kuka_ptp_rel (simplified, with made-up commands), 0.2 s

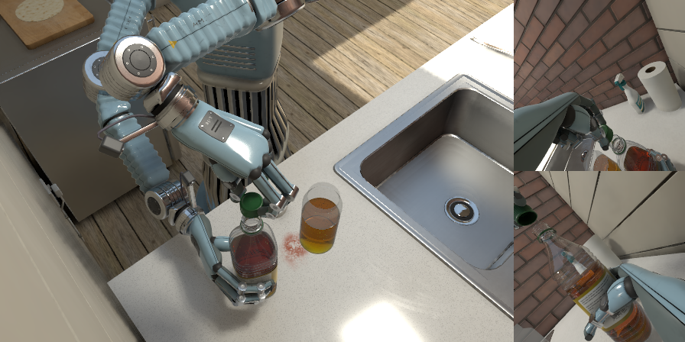R joints 80 19 -99 54 -108 -26 -77, 635 220 89, -33 93 -14, 94 33 0, 78, tips 16 40 128, 24 135 128, 6 135 128, -12 137 123, -27 140 106. L joints 120 28 -109 37 84 -108 100, 648 209 322, -1 0 -100, -15 -99 0, 29, tips 16 -67 127, 25 -112 127, 7 -112 127, -10 -65 58, -22 -62 51. Torso joints 418. Camera 993 320 867, -58 -17 -80, -24 97 -3

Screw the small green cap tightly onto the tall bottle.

R: PTP_REL {A1 0.01, A2 0.01, A3 -0.03, A4 -0.01, A5 -0.02, A6 -0.05, A7 0.06}
R: GRIP(63.8)
L: PTP_REL {A1 -0.65, A2 -0.14, A3 0.27, A4 0.66, A5 -0.17, A6 0.24, A7 1.07}
L: GRIP(14.5)
